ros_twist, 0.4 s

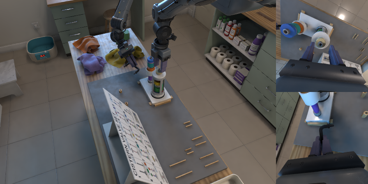R 425 -191 857, -28 66 -70, 95 31 -9, 11. L 372 64 1020, 0 0 -100, -20 98 0, 47. Base. Camera 741 789 1697, -22 -65 -73, -94 35 -2

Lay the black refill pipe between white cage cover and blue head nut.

right_twist: {linear: {x: 0.024, y: 0.134, z: 0.187}, angular: {x: -0.15, y: 0.91, z: -0.15}}
right_gripper: {position: 0.000}
left_twist: {linear: {x: 0.051, y: 0.154, z: 0.036}, angular: {x: 0.00, y: -0.01, z: 0.80}}
left_gripper: {position: 0.047}
cmd_vel: {linear: {x: 0.000, y: 0.000}, angular: {z: 0.000}}
